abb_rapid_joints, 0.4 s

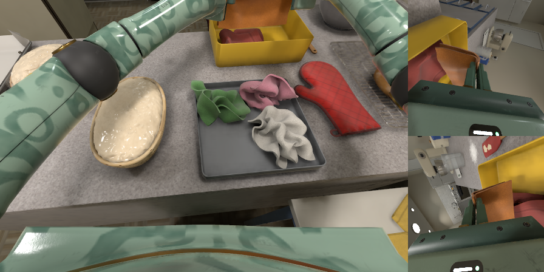R joints 84 28 -58 59 50 -56 -43, 808 -272 179, 88 0 -47, -47 -1 -88, 5. L joints 87 -4 -68 47 32 -47 -29, 778 -65 179, 89 -30 -34, 33 -11 94, 5. Torso joints 299. Base. Head 0 60. Camera 148 0 418, 50 0 -87, 0 -100 0
T_ROB_R: MoveAbsJ [83.7,27.9,-57.5,59.5,50.4,-56.1,-42.7], vmax, fine, tool0;
T_ROB_R: g_MoveTo 4.9;
T_ROB_L: MoveAbsJ [86.5,-4.4,-68.1,47.3,31.9,-46.5,-28.9], vmax, fine, tool0;
T_ROB_L: g_MoveTo 4.9;
Set_torso [299.4];
Set_base [0.0,0.0,0.0];
Set_head [0.1,60.1];

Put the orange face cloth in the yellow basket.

T_ROB_R: MoveAbsJ [86.1,20.7,-58.5,43.7,50.1,-47.0,-51.0], vmax, fine, tool0;
T_ROB_R: g_MoveTo 3.1;
T_ROB_L: MoveAbsJ [89.2,-10.7,-69.4,29.1,34.9,-33.7,-38.6], vmax, fine, tool0;
T_ROB_L: g_MoveTo 2.6;
Set_base [0.0,-0.1,0.0];
